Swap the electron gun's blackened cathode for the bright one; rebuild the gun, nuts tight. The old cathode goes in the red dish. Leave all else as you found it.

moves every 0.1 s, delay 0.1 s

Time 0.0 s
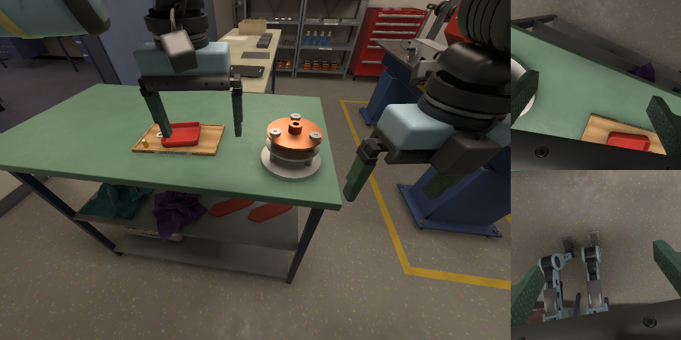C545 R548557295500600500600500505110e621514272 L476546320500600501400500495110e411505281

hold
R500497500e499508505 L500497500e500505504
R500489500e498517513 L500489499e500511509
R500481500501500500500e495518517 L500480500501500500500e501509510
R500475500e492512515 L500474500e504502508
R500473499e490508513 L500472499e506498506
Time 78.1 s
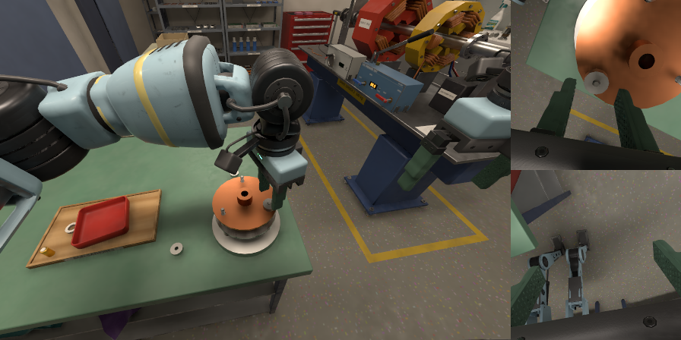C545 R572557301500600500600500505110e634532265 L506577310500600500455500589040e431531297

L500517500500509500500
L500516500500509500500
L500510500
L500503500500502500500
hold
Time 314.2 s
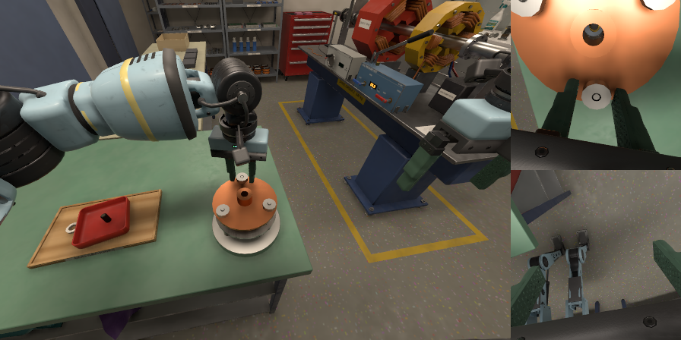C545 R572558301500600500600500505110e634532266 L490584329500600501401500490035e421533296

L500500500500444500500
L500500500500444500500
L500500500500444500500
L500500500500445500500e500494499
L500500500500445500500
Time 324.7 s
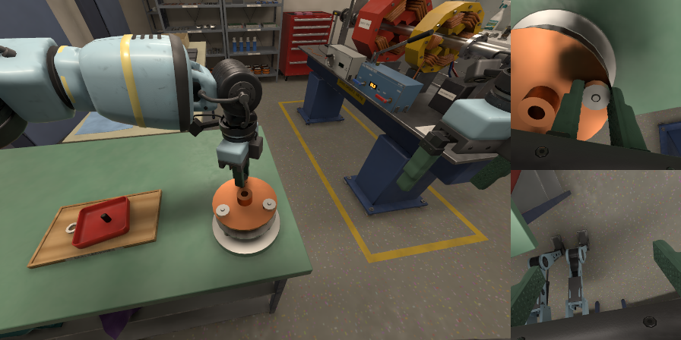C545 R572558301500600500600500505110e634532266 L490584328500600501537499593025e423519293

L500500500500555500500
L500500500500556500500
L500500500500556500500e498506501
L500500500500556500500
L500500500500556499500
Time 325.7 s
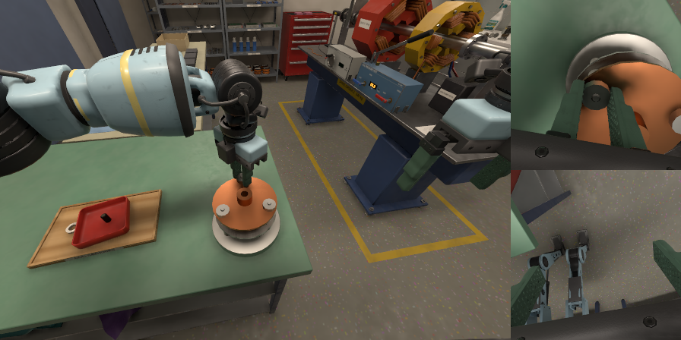C545 R572558301500600500600500505110e634532266 L490584328499600501564501423025e421528295

L500500500500555499500
L500500500500556500500
L500500500500556500500e501503501
L500500500500556500500
L500500500500556500500
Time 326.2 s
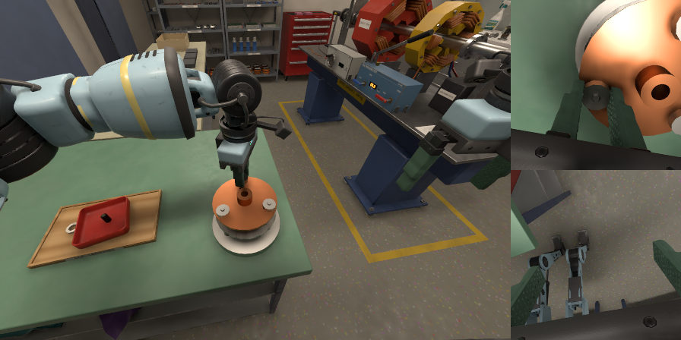C545 R572558301500600500600500505110e634532266 L490584328500600501457501410025e421531296

L500500500500556500500
L500500500500555500500
L500500500500556500500e499503500
L500500500500556500500
L500500500500556500500
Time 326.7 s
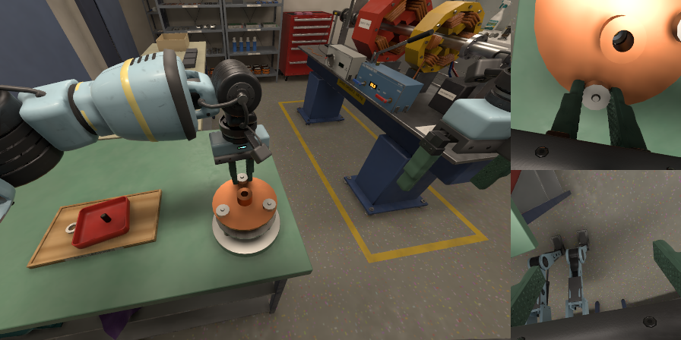C545 R572558301500600500600500505110e634532266 L490584328500600501402500481025e420533296

L500500500500556500500
L500500500500554500500
L500500500500545500500e500500500
L500500500500534500510
L500500500500519500500
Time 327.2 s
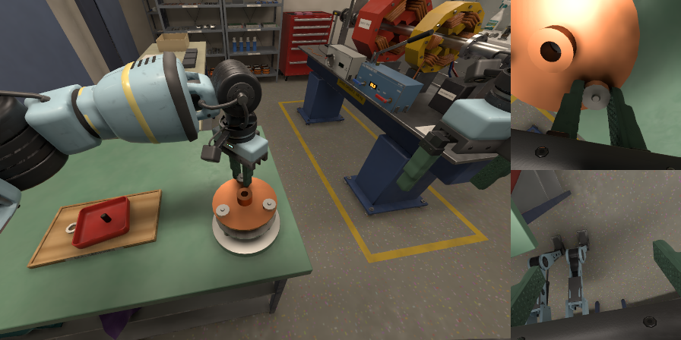C545 R572558301500600500600500505110e634532266 L490584328500600501433499574025e421535296

hold
hold
hold
hold
L500500500500479500500
L500500500500458500500
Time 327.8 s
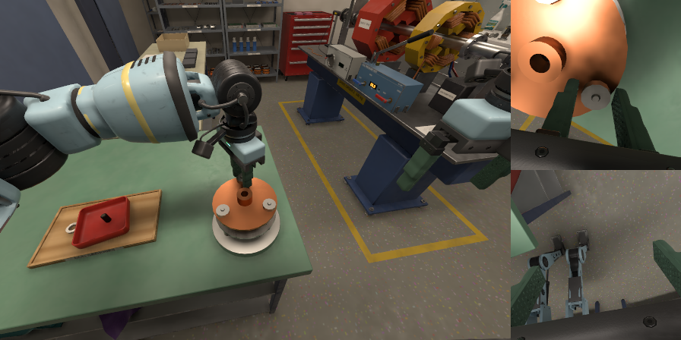C545 R572558301500600500600500505110e634532266 L490584328500600501441499581035e421535296

L500500500500450500500
L500500500500450500500
L500500500500449500500e499495499
L500500501500449500500
L500500500500449500500
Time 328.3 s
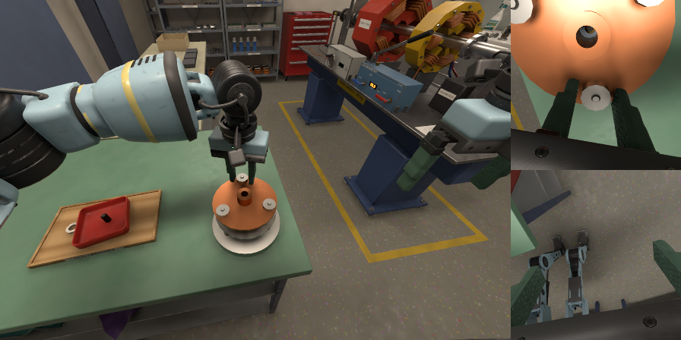C545 R572558301500600500600500505110e634532266 L490585328500600501400500508035e421534296

L500500500500449500500
L500500500500449500500
L500500500500449500500e500494499
L501500500500449500500
L500500500500449500500
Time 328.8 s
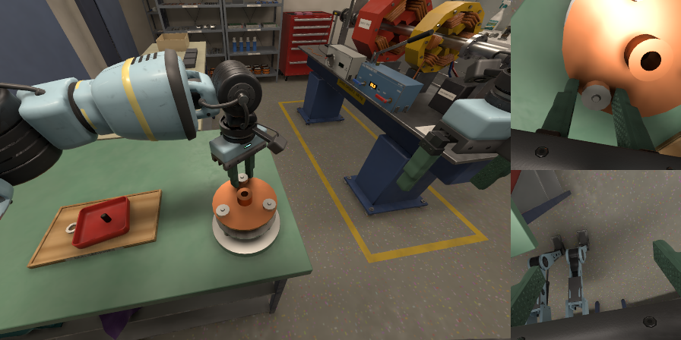C545 R572558301500600500600500505110e634532266 L490585328500600501436500423035e421532296

L500500500500449500500
L500500500500449500500
L500500500500450500500e500494499
L500500500500450500500
L500499500500449500500
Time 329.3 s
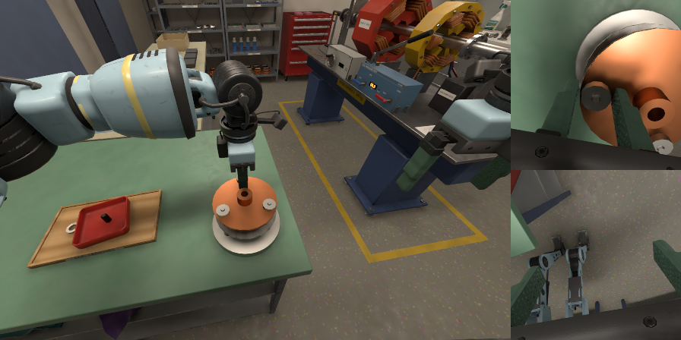C545 R572558301500600500600500505110e634532265 L490585328500600500525501403035e421529295

L500500500500449500500
L500500500500449500500e499493498
L500500500500451500500
L500500500500459500500
L500501500500469500500
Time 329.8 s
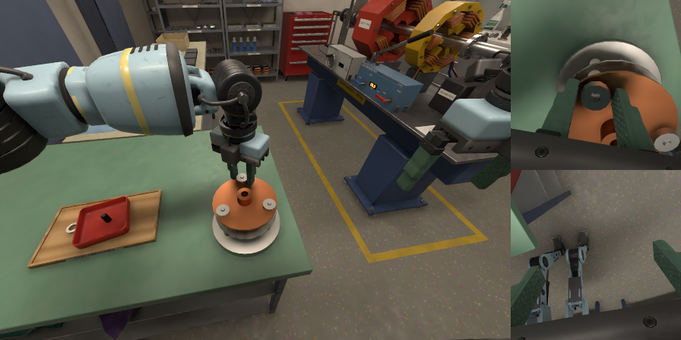C545 R572558301500600500600500505110e634532266 L490584329500600501593500463035e421526295

L500499500500483500500
L500500500500494500500
L500500500
L500500500500500500465
hold
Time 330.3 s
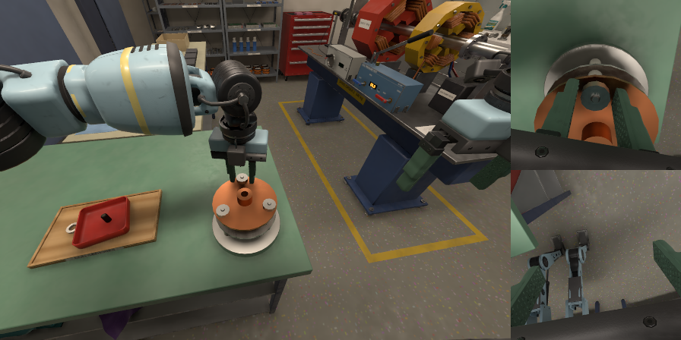C545 R572558301500600500600500505110e634532266 L490585329500600501600500492034e421526295

hold
hold
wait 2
L500500500500522500500
L500500500500544500500e500504501
L500500500500553500500
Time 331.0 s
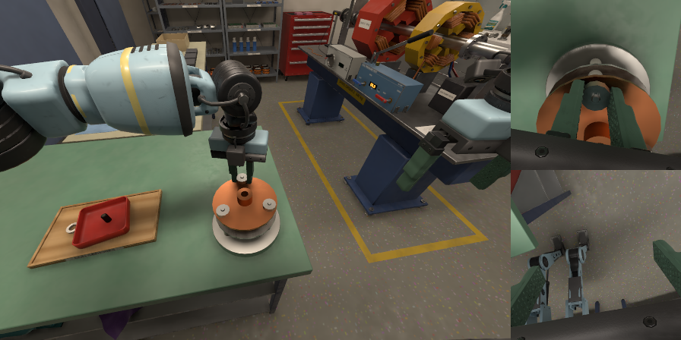C545 R572558301500600500600500505110e634532266 L490585328500600501595500470025e421527295

L500500500500553500500
L500500500500553500500
L500500500500553500500e498504500
L500500500500553500500
L500500500500553500500
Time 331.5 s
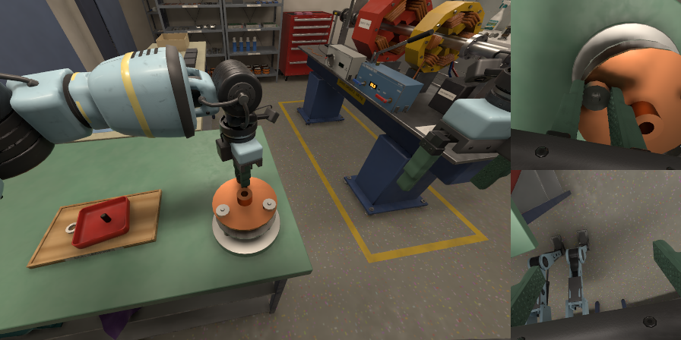C545 R572558301500600500600500505110e634532266 L490584328500600500537501407025e421529295

L500500500500553499500
L500500501500553499500
L500500501500553500500e499503500
L500500501500553500500
L500500501500553500500
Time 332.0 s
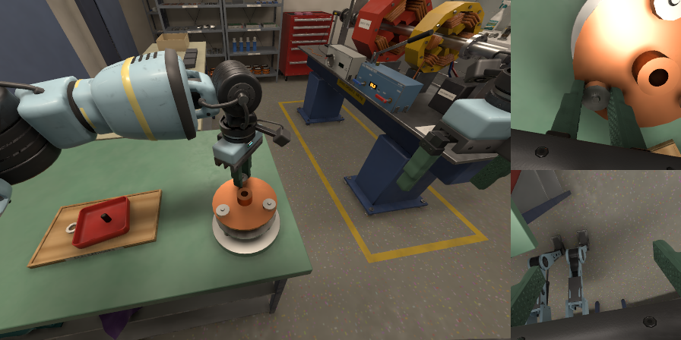C545 R572558301500600500600500505110e634532266 L490585328500600500443500418025e421532296

L500500501500553500500
L500500501500553500500
L500500501500553499500e499501500
L500500501500553499500
L500500501500551500500
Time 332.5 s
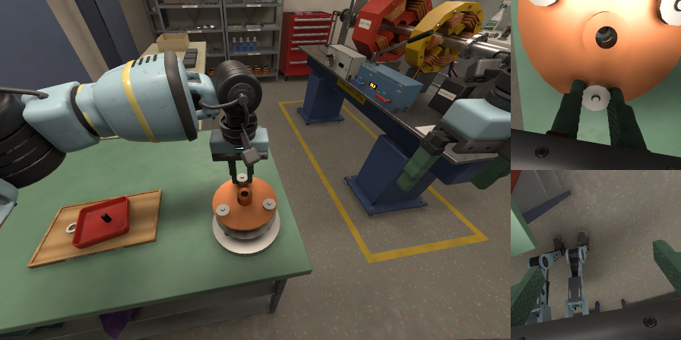C545 R572558301500600500600500505110e634532266 L490585328500600500400500502025e421534296

L500500501501544500500
L500500501501534500500
L500500500500520500500
L500500499500509500500
hold
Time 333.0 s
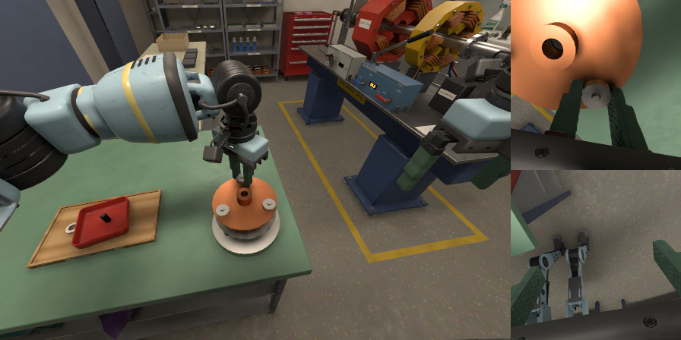C545 R572558301500600500600500505110e634532266 L490585328500600501423499563026e420535296

hold
L500500500500501500514
hold
hold
hold
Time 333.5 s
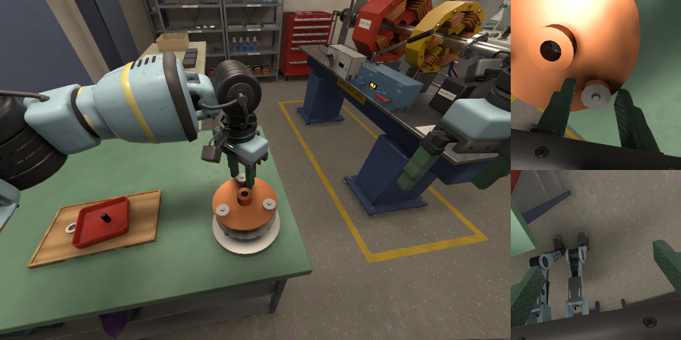C545 R572558301500600500600500505110e634532266 L490585328500600501424499565040e420535296

hold
hold
L500491500500499500500
L498482498500497500500
L491477491500495500500
L481478483500494500540
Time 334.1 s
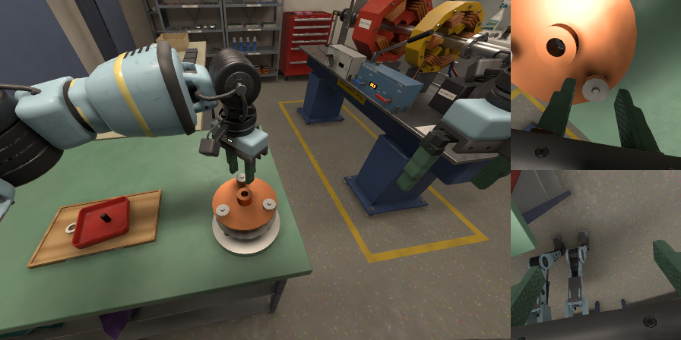C545 R572558301500600500600500505110e634532265 L490580328500600501422499563040e420533296

L471480474500493500500
L464482466499491500500e459488484
L461482463499491500500
L461482463500491500500
L461484463499491501500
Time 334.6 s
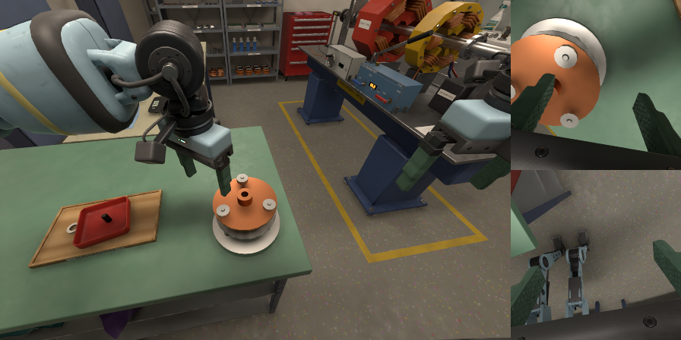C545 R572558302500600500600500505110e634532266 L473570311500600501414500551080e403528289

L461483463499491501500
L462483464499491500500e464492471
L464484466499491500500e466491469
L472488473499493500500
L482491482499496500500
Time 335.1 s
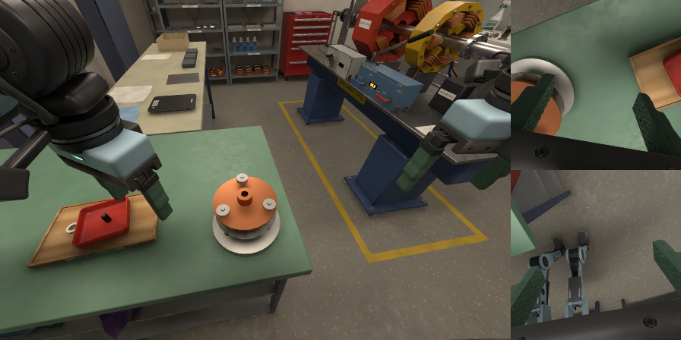C545 R572558301500600500600500505110e634532266 L454561292500600501407500536080e382524274

L491496492
L497499498
L500500500500500501500
hold
hold
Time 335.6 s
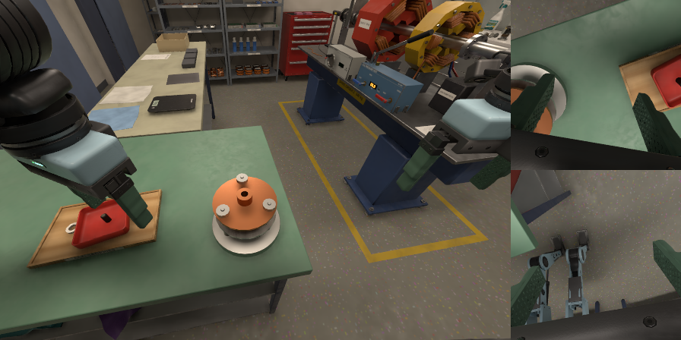C545 R572558301500600500600500505110e634532265 L450559288500600501406499534080e378523269

hold
hold
hold
hold
hold
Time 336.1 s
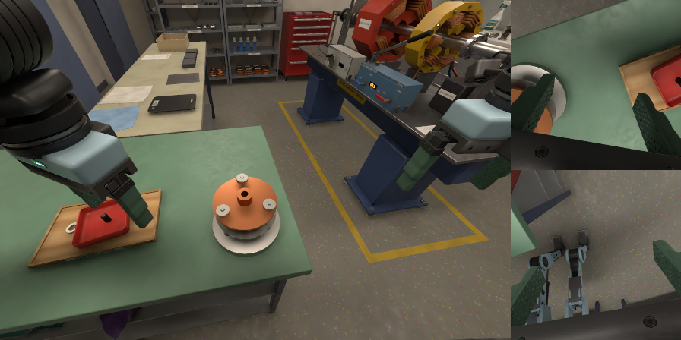C545 R572558301500600500600500505110e634532266 L450559288500600501406499534080e378523269

hold
hold
hold
hold
hold
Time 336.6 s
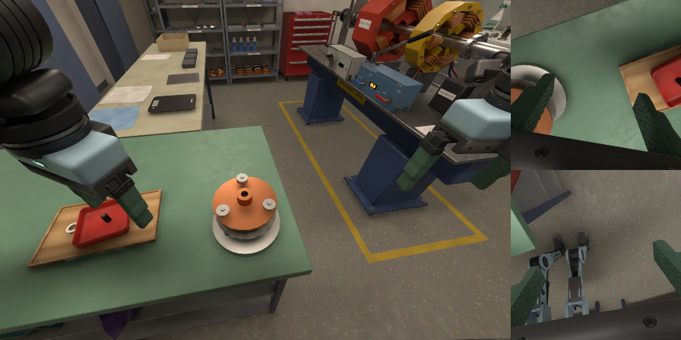C545 R572558301500600500600500505110e634532266 L450559288500600501406499534080e378523269

done
